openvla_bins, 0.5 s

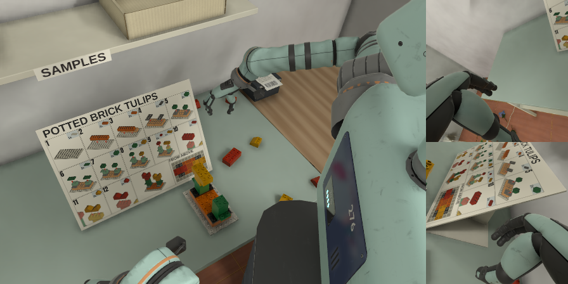R 21 -96 1041, -5 67 74, -100 -2 -6, 45, tips 13 11 104, 20 68 105, 5 68 105. L -161 261 530, -4 66 75, 99 14 -8, 81, tips 13 10 103, 18 -89 104, 3 -90 105. Base. Camera 1630, 4 -66 -75

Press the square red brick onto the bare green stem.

148 81 206 126 167 170 142 128 128 128 128 128 128 128 128 128 128 128 128 128 128 128 255 128 128 128 128 128 128 128 128 128 128 128 128
